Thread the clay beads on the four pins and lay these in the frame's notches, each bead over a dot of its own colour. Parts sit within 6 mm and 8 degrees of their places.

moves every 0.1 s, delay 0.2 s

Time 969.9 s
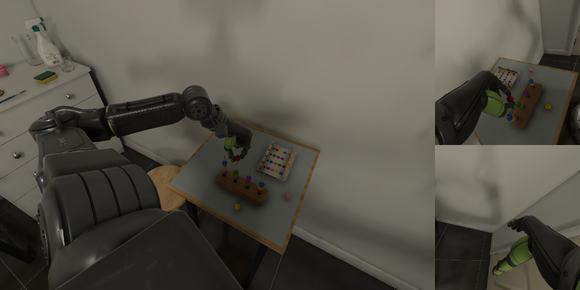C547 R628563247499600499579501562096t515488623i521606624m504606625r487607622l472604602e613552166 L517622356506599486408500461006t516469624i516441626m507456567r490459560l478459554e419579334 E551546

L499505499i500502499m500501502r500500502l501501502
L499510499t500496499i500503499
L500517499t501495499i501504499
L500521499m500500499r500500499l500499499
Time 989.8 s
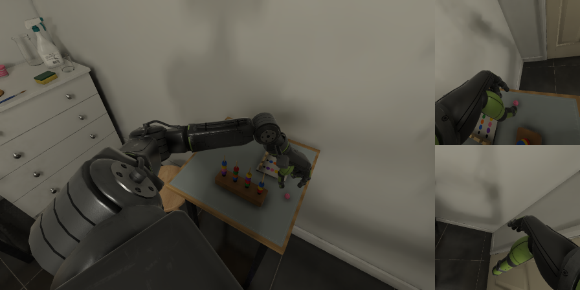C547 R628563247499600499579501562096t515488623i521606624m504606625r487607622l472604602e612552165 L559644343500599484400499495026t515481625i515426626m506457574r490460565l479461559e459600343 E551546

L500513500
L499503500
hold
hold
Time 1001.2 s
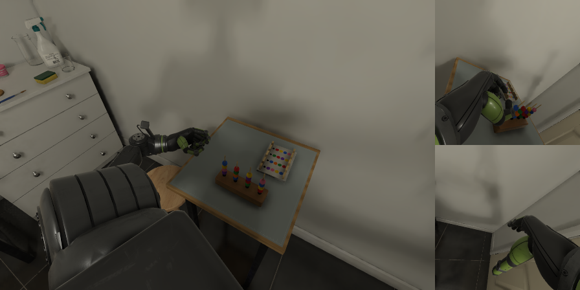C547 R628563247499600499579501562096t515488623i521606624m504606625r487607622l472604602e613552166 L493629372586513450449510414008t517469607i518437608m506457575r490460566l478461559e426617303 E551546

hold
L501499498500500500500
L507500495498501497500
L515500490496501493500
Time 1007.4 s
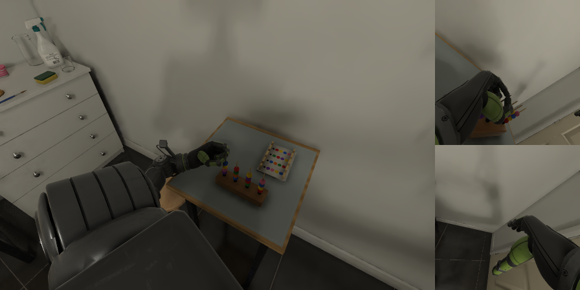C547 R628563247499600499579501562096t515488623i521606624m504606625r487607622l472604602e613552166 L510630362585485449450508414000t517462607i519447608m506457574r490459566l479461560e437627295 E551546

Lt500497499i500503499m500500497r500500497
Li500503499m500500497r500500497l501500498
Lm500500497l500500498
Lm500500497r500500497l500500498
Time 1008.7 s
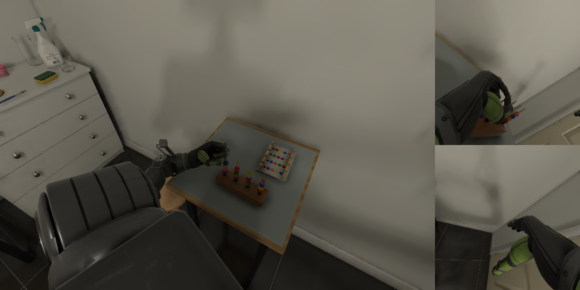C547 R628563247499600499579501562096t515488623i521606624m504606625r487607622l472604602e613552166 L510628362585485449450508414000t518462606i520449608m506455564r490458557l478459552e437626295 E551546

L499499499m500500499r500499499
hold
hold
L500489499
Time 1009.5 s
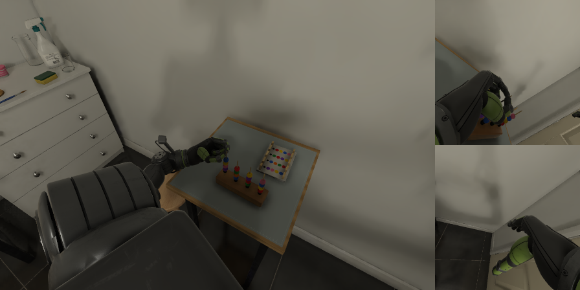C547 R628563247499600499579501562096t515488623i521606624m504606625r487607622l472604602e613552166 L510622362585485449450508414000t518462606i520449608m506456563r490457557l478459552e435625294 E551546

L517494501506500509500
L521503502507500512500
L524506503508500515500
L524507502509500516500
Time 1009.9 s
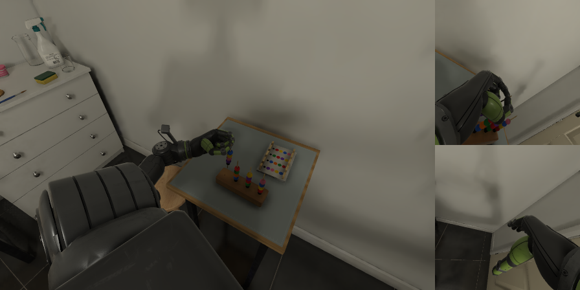C547 R628563247499600499579501562096t515488623i521606624m504606625r487607622l472604602e613552166 L516618362586497448449509415000t518462606i520449608m506456563r490457557l478459552e431622299 E551546

L522507502509500516500
L520508502509500516500
L519508501509500516500
L519509501508500516500
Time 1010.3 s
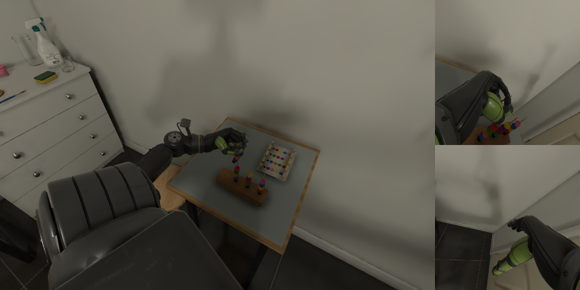C547 R628563247499600499579501562096t515488623i521606624m504606625r487607622l472604602e613552166 L525622363584520449447508416000t518462606i520449608m506456563r490457557l478459552e429619305 E551546

L519508501508500515500
L519508500509500515500
L519509500509500516500
L519509500509500516500e507480529
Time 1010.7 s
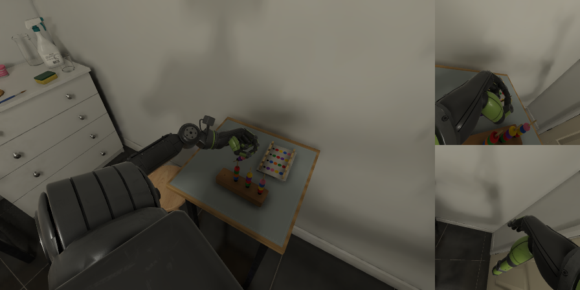C547 R628563247499600499579501562096t515488623i521606624m504606625r487607622l472604602e613552166 L535628364574549454445506417000t518462606i520449608m506456563r490457557l478459552e427609319 E551546

L519509501509500515500e513488524
L518509501509500515500
L518510501509500516500
L519511500509500516500
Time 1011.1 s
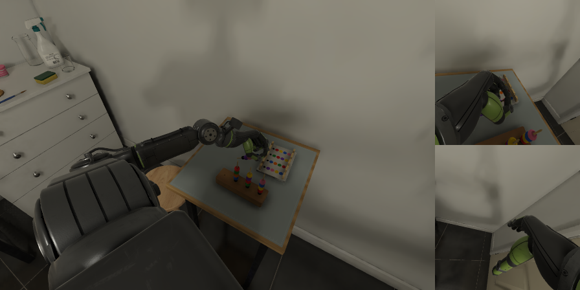C547 R628563247499600499579501562096t515488623i521606624m504606625r487607622l472604602e613552166 L542633365562568460443504418000t518462606i520449608m506456563r490457557l478459552e431604328 E551546

L520512501509500516500
L521512501509500516500
L521513501509500515500
L520515500509500515500
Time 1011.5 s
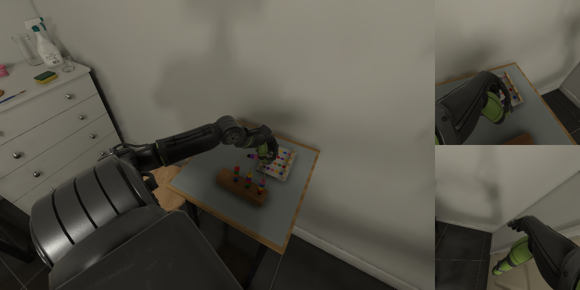C547 R628563247499600499579501562096t515488623i521606624m504606625r487607622l472604602e612552166 L550639366543585471442501418000t518462606i520449608m506456563r490457557l478459552e443607333 E551546

L519515500509500514500
L516513500507500511500
L510510499505501508500
L504506499503501505500
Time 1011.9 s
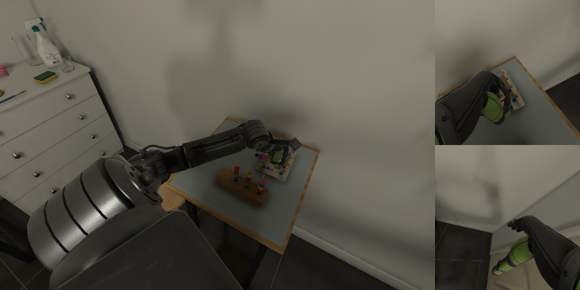C547 R628563247499600499579501562096t515488623i521606624m504606625r487607622l472604602e612552165 L559646367521596484443499418000t518462606i520449608m506456563r490457557l478459552e462611335 E551546

hold
L499499500
hold
L499497500
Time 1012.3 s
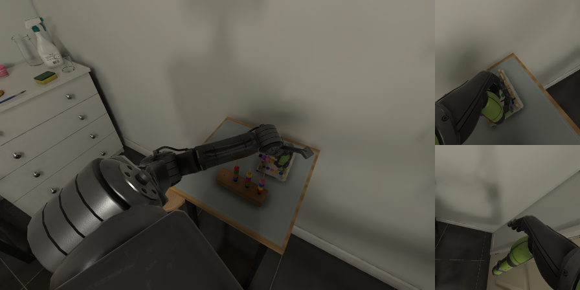C547 R628563247499600499579501562096t515488623i521606624m504606625r487607622l472604602e612552165 L561649367515598487442498419000t518462606i520449608m506456563r490457557l478459552e464611335 E551546

L499489499
L499481500500500499500
L499480500498500497500
L498483500495500494500
L497485501493500490500
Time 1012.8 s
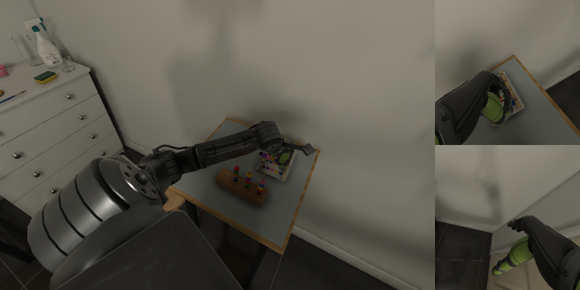C547 R628563247499600499579501562096t515488623i521606624m504606625r487607622l472604602e612552165 L561644367516598487442499419000t518462606i520449608m506456563r490457557l478459552e464610336 E551546

L495485502491500487500
L495485503490500486500
L495486503490500486500
L495488503489500486500
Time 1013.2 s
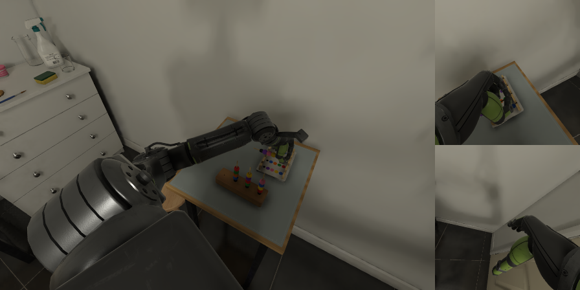C547 R628563247499600499579501562096t515488623i521606624m504606625r487607622l472604602e612552165 L560637367531592476442498419000t518462606i520449608m506456563r490457557l478459552e458609336 E551546

L494488503489500486500
L494489503490499486500t501496498m500499499r500500499l500499499
L494489503490499485500
L493489504490500485500
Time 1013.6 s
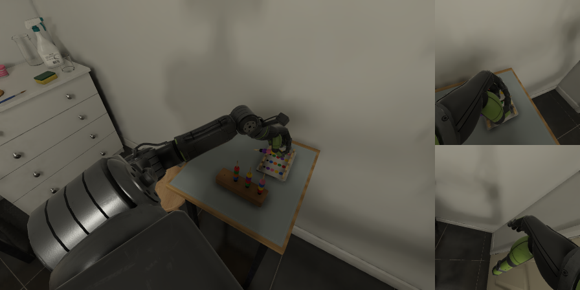C547 R628563247499600499579501562096t515488623i521606624m504606625r487607622l472604602e612552165 L559632368547581463441497419000t518462606i520449608m506456563r490457557l478459552e453609335 E551546

L493489504490500486500
L493490504490500486500
L493490505490500486500
L492490505490500486500
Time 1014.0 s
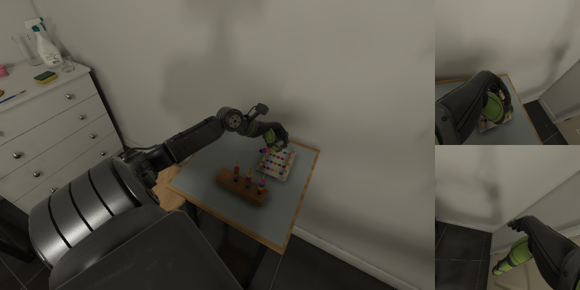C547 R628563247499600499579501562096t515488623i521606624m504606625r487607622l472604602e612552165 L557627370564559452441498419000t518462606i520449608m506455562r490457556l478458551e448611331 E551546

L492490505491500487500
L492493504493500490500
L493495503495500492500
L496497501
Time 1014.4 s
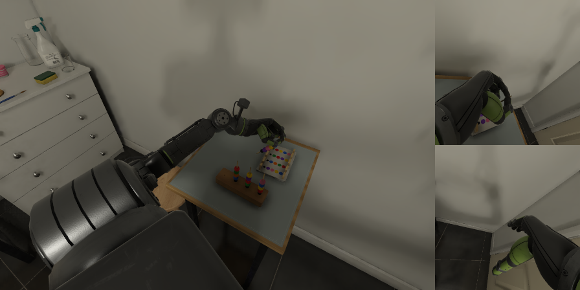C547 R628563247499600499579501562096t515488623i521606624m504606625r487607622l472604602e612552165 L554622372574538445441498419000t518462606i520449608m506455562r490457556l478458551e449615327 E551546

L499498499499500499500
hold
hold
L500494499502500502500
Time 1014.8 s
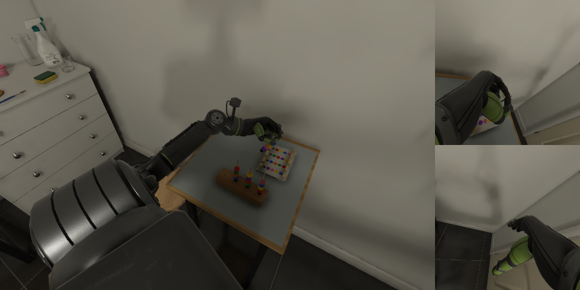C547 R628563247499600499579501562096t515488623i521606624m504606625r487607622l472604602e612552165 L553621373576532443441498420000t518462606i520449608m506455562r490457556l478458551e449616326 E551546

L500490498503500505500
L502493497504499507500e492488511
L505500496505499508500e494489510
L507507495507499510500
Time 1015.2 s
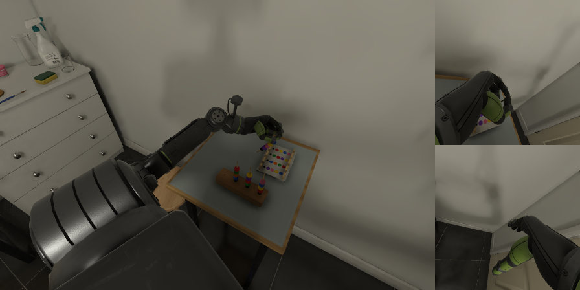C547 R628563247499600499579501562096t515488623i521606624m504606625r487607622l472604602e612552165 L553619372574538444441497419000t518462606i520449608m506455562r490457556l478458551e447613329 E551546

L507513495509498513500
L506516494509498514500
L506516495510498514500
L506516495510498515500
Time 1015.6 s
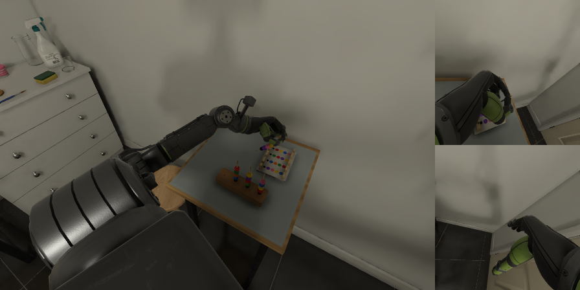C547 R628563247499600499579501562096t515488623i521606624m504606625r487607622l472604602e612552166 L556624371567556452443497418000t518462606i520449608m506455562r490457556l478458551e446609333 E551546

L506516495510498515500
L506516495510498515500
L506516495510499514500
L505517496510499514500
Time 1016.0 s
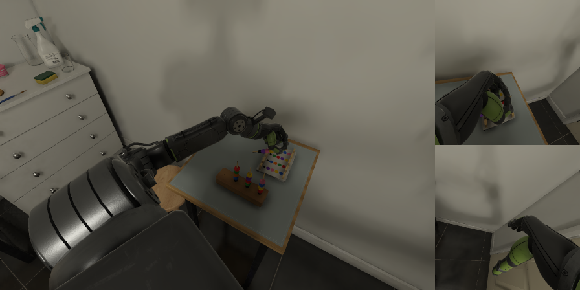C547 R628563247499600499579501562096t515488623i521606624m504606625r487607622l472604602e612552166 L558632370556574462446497416000t518462606i520449608m506455562r490457556l478458551e449608335 E551546

L505518496510498515500
L505518495509498514500
L505518496509498513500
L504516497507498511500
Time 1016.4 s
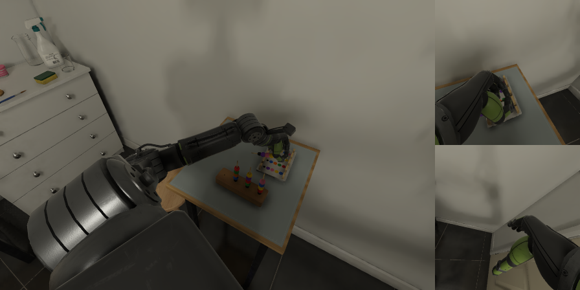C547 R628563247499600499579501562096t515488623i521606624m504606625r487607622l472604602e612552166 L560640368539589475449498414000t518462606i520449608m506455562r490457556l478458551e456610335 E551546

L502512497505499508500
L500506498503500504500
hold
hold
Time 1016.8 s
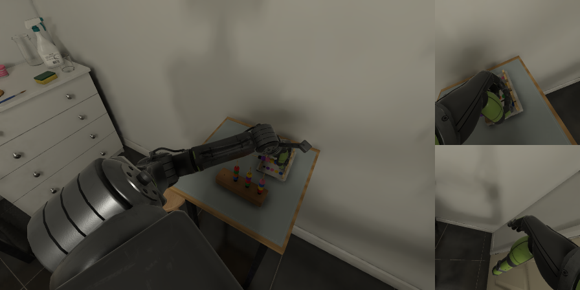C547 R628563247499600499579501562096t515488623i521606624m504606625r487607622l472604602e612552166 L561648367524596486451499413000t518462606i520449608m506455562r490457556l478458551e463612334 E551546

hold
L507501496501499500500
L513505492502497499500
L512511492
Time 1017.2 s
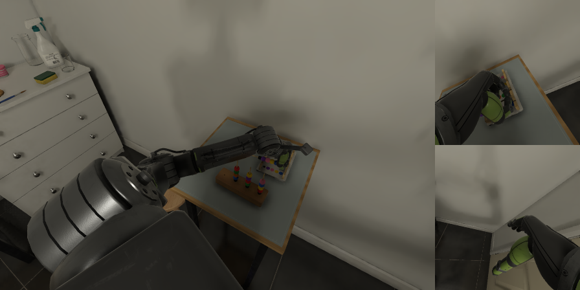C547 R628563247499600499579501562096t515488623i521606624m504606625r487607622l472604602e612552165 L563648367523596487452500413000t518462606i520449608m506455562r490457556l478458551e465613334 E551546

L508515494501498499500
L504513496
L500510499
hold
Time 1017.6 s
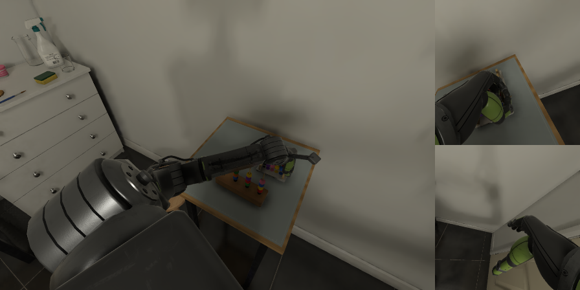C547 R628563247499600499579501562096t515488623i521606624m504606625r487607622l472604602e612552166 L567654364525596489454502411000t518462606i520449608m506455562r490457556l478458551e468616330 E551546

L499501500
hold
hold
Lt501497499
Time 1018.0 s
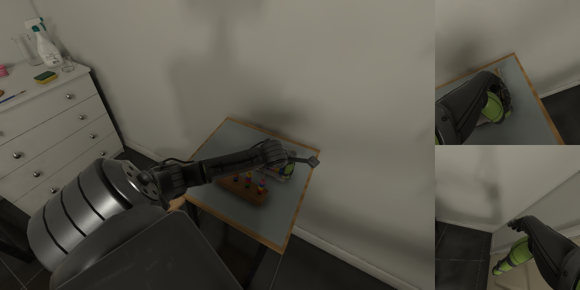C547 R628563247499600499579501562096t515488623i521606624m504606625r487607622l472604602e612552166 L567656364525596489454502411000t518462606i520449608m506455562r490457556l478458551e468616330 E551546

Lt500499499i500501499
Lt500501500i500499500
Lt500503500i500497500
Lt500506500i500494500
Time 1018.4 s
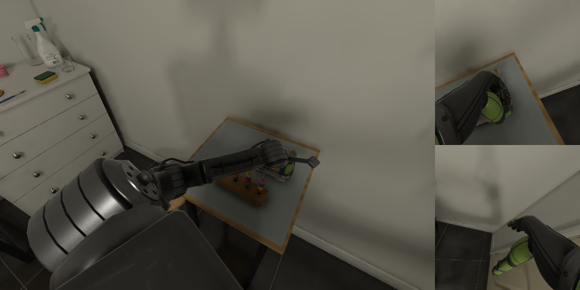C547 R628563247499600499579501562096t515488623i521606624m504606625r487607622l472604602e612552166 L567656365525596489454502411000t518462606i519448608m506455562r490457556l478458551e468616330 E551546

Lt500508501i499489500m500501505r500502504l501502503
Lt500505501m500501506r500501504l501503505
Lt500502500i499495500m500500506r500502507l500501503
Lm500500506l500501505
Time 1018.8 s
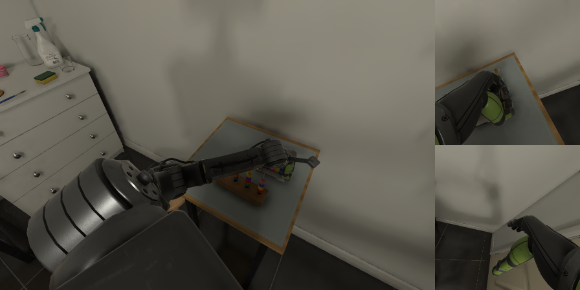C547 R628563247499600499579501562096t515488623i521606624m504606625r487607622l472604602e612552166 L567656365525596490454502411008t518469607i519438608m506456566r490458559l478460553e468616330 E551546

Li499500500m500501505r500500503
Lm500501504r500500502l501501504
Lm500500502r500500502
L499497500
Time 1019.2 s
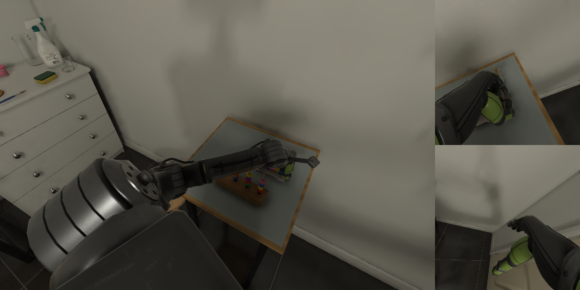C547 R628563247499600499579501562096t515488623i521606624m504606625r487607622l472604602e612552166 L567656365525596490454502411008t518469606i518437608m506456573r490459564l478461558e468616330 E551546

L499489500m500500501r500500502
L498480500
L491476500497502497500
L482478501494504493500
L473481503492505489500e460486508
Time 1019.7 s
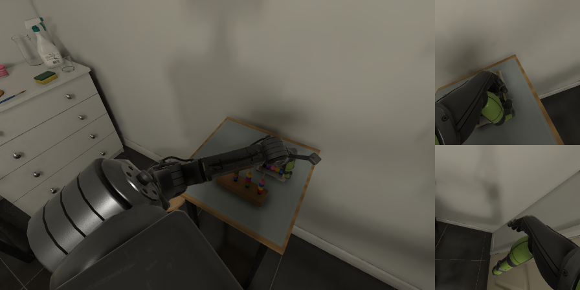C547 R628563247499600499579501562096t515488623i521606624m504606625r487607622l472604602e612552166 L566651365525596490454502411008t518469606i518437608m506457574r490459566l479461559e468615331 E551546

L469484504491505486500e453482506
L468487504490505486500e454481502
L468489504489506486500
L470490503489506485500
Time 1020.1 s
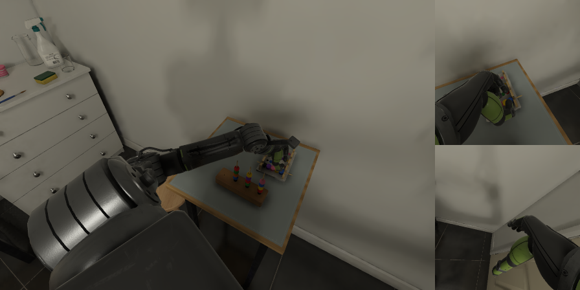C547 R628563247499600499579501562096t515488623i521606624m504606625r487607622l472604602e612552165 L555642366540588475448500415008t518469606i518437608m506457574r490459566l479461559e447608334 E551546

L471491503490506485500
L471492503490506486500
L472492504489506486500
L472493503489506486500
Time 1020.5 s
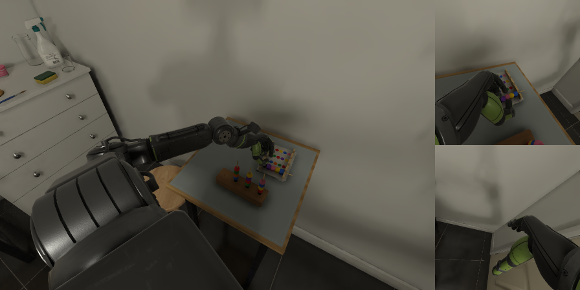C547 R628563247499600499579501562096t515488623i521606624m504606625r487607622l472604602e612552165 L544639367553575460441499419008t518469606i518437608m506457574r490459566l479461559e435600334 E551546

L472493502490506486500
L472493502490506485500
L472494502490506485500
L471494502490507485500
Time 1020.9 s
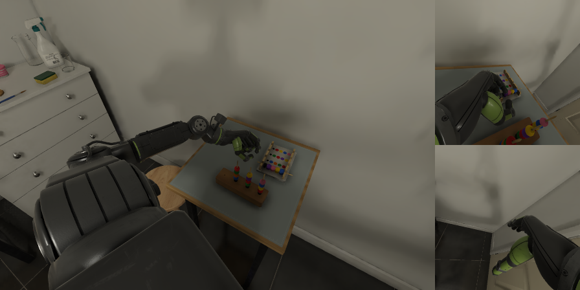C547 R628563247499600499579501562096t515488623i521606624m504606625r487607622l472604602e613552165 L532635368562556445434500425008t518469606i518437608m506457574r490459566l479461559e428601328 E551546

L470494502490507486500
L469494502490506486500
L468495502490506486500
L472496502492505488500
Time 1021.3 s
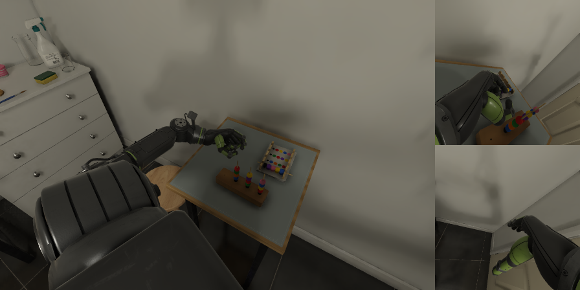C547 R628563247499600499579501562096t515488623i521606624m504606625r487607622l472604602e613552166 L520632369566532432428504431008t518469606i518437608m506457574r490459566l479461559e431609323 E551546

L478497501494504492500
L488498500497503496500
hold
hold
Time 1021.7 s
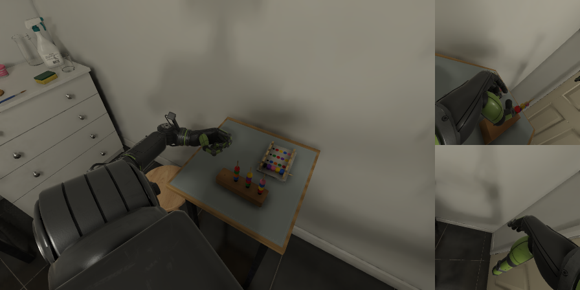C547 R628563247499600499579501562096t515488623i521606624m504606625r487607622l472604602e613552166 L507630370565511425424509436008t518469606i518437608m506457574r490459566l479461559e434611323 E551546

hold
hold
hold
L505500492496500497500
L512500486493501494500
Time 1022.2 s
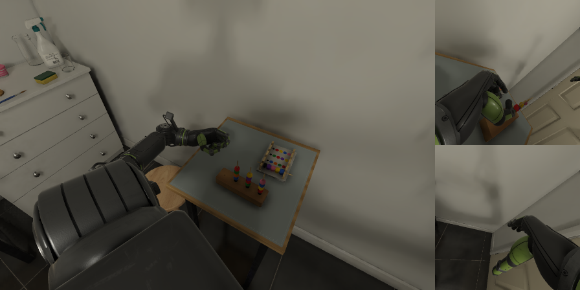C547 R628563247499600499579501562096t515488623i521606624m504606625r487607622l472604602e613552166 L507630371564511424423509436008t518469606i518437608m506457574r490459566l479461559e434611324 E551546

L516500481490501492500
L518499479489501490500
L518500478490501492500
L517500479494501495500
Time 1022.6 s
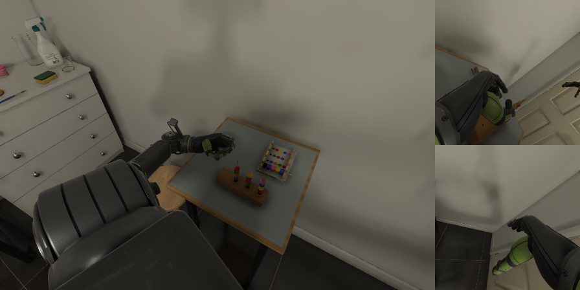C547 R628563247499600499579501562096t515488623i521606624m504606625r487607622l472604602e613552166 L513630363564492423424509436008t518469606i518437608m506457574r490459566l479461559e438617318 E551546

L513500482497500497500e500507489
L510499486
L506499492
hold
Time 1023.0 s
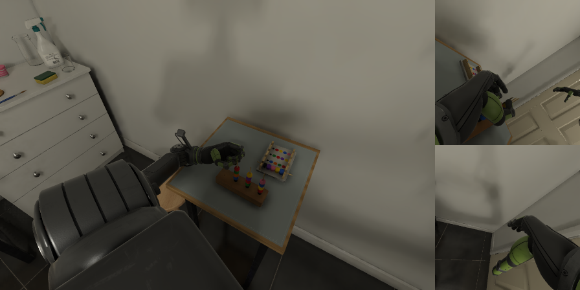C547 R628563247499600499579501562096t515488623i521606624m504606625r487607622l472604602e612552166 L519630356562484423424509436008t518469606i518437608m506457574r490459566l479461559e439620314 E551546

hold
hold
Lt500495500i501505500
hold
Li501505500
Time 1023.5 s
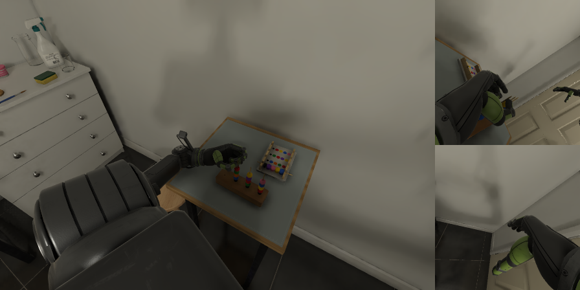C547 R628563247499600499579501562096t515488623i521606624m504606625r487607622l472604602e613552166 L520630355562484424424509436008t518469606i518437608m506457574r490459566l479461559e439620313 E551546

Li501505500
L499499499t500499500i500505500
Lt500503500i500505500
Lt500501499i500502499
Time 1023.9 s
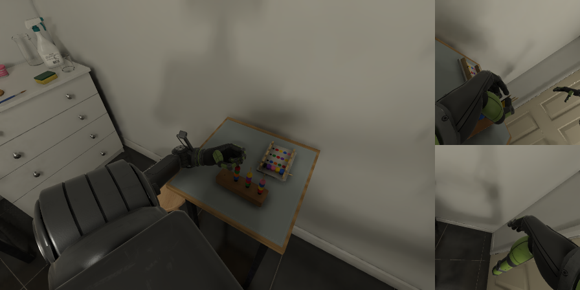C547 R628563247499600499579501562096t515488623i521606624m504606625r487607622l472604602e613552166 L520630355563484424424509436000t518464606i519445608m506457574r490459566l479461559e439620313 E551546

Lt500497499i501503498m500500498r500500498l500500499
Lt500495498i501504497m500500497r500500497l501500497
Lt500496501i500502501m500500501r500501500l500500501
Lt500501501i500499501
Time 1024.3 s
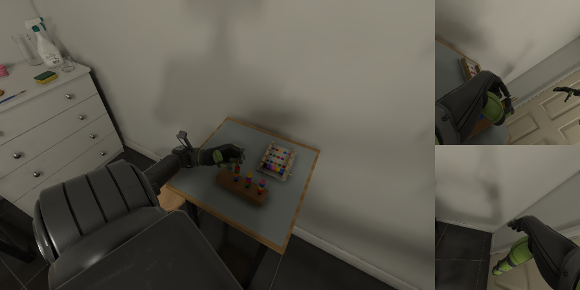C547 R628563247499600499579501562096t515488623i521606624m504606625r487607622l472604602e613552166 L520630355563485424424509436000t518463605i520449607m506457572r490459565l479461558e439620313 E551546

Lt500499499i500501499m500500501r500500501l500500501
Lt500498498i500502498m500500497r500500498l500500498
Lt500495498i500505498r500500497l501500497
Lm500500497r500500497
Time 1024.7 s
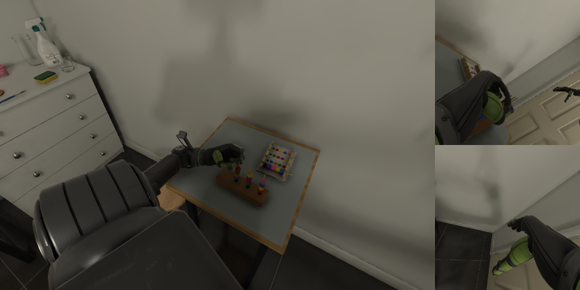C547 R628563247499600499579501562096t515488623i521606624m504606625r487607622l472604602e613552166 L520630355563484424424509436000t518462606i519448607m506457574r490460566l479461559e439620313 E551546

Li501504498m500500497r500500497l501499497
Lm500500497r500500497
Lm500500497r500500497l500500498
L500497499m500500497r500500497l500500498
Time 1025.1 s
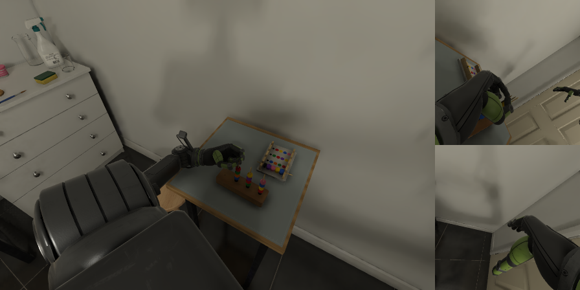C547 R628563247499600499579501562096t515488623i521606624m504606625r487607622l472604602e613552166 L520630355563484423424509436000t518462606i519449608m506457569r491460561l479460555e439620313 E551546

L500494499
L499493499m500500497r500499498l500499498
hold
L499498499
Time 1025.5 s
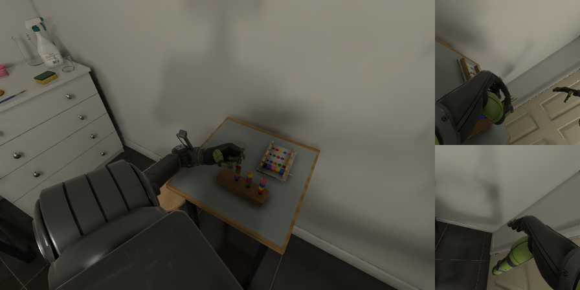C547 R628563247499600499579501562096t515488623i521606624m504606625r487607622l472604602e613552166 L520628355563484423424509436000t518462606i520449608m506456566r491460559l479460553e438620313 E551546

Lm500499498r499499499l500499499
hold
L500493499
L500484499m500499500r500499499l500499499
L500477499
